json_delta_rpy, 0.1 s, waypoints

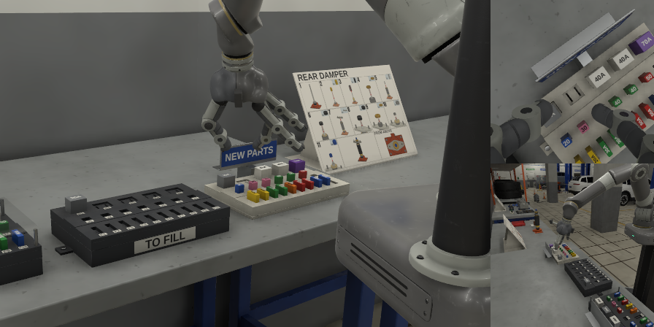R 691 94 978, 29 -19 -94, -37 -93 7, 43, tips 0 -34 176, 30 125 157, 0 32 178, -30 116 165. Camera -499 547 1317, 89 -35 -29, -35 -94 4

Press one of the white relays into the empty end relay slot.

{"arm": {"position": {"x": 17.6, "y": -52.1, "z": -0.4}, "rotation": {"roll": 0.1, "pitch": -0.3, "yaw": 1.6}, "thumb": {"thumb_x": 0.0, "thumb_y": -0.3, "thumb_z": 0.1}, "index": {"index_x": 0.0, "index_y": -0.2, "index_z": 0.7}, "middle": {"middle_x": 0.0, "middle_y": -0.4, "middle_z": 0.6}, "ring": {"ring_x": 0.0, "ring_y": 5.5, "ring_z": -5.0}}}
